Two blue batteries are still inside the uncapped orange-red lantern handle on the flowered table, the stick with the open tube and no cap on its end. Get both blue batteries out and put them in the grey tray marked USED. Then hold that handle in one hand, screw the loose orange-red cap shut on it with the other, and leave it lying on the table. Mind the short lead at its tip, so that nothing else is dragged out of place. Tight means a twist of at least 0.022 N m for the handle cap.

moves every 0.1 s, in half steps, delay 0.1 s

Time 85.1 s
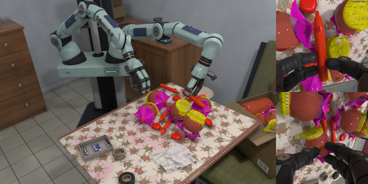C530 R496670552536578449561439450008t500484676i515515678m485514678e419584652 L550676537457589485455464418014t500518658i515482659m485482660e526613618

R561478504475472492500
R559478506474472490500
R556476505474474490500
R558476504472474492500
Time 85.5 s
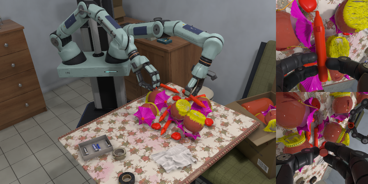C530 R510665553550566444565429475008t500484676i515515678m485514678e418584651 L550676537457589485455464418014t500518658i515482659m485482660e526612618

R561478504472472492500 L500500500501500502500
R559480503475472492500
R556486498478476492500
R553494495479480494500
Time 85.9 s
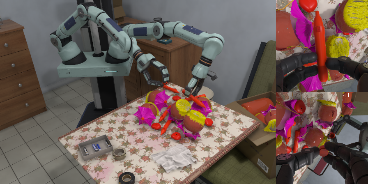C530 R523660554564552444564423502008t500484676i515515678m485514678e417588645 L550676537456589485455464418014t500518658i515482659m485482660e526614617

R547510487486486496500
R537522479
R526524481499498498500
R517518486494496502500
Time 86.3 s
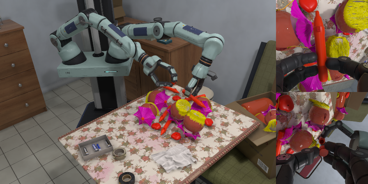C530 R532663551570546445562422513008t500484676i515515678m485514678e420599640 L550676537456589485455464418014t500518658i515482659m485482660e526614617

R508510494473480520500
R500502497448466541500
R499498498434458549500
R500498500433456551500 L500498500
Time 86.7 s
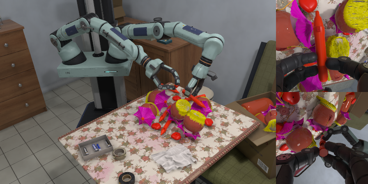C530 R534664549570546445570443542008t500484676i515515678m485514678e420601639 L550676537456589485455464418014t500518658i515482659m485482660e526614617

R499500498434456552500
R500498500434456552500
R500496500433458551500
R500498500437460547500
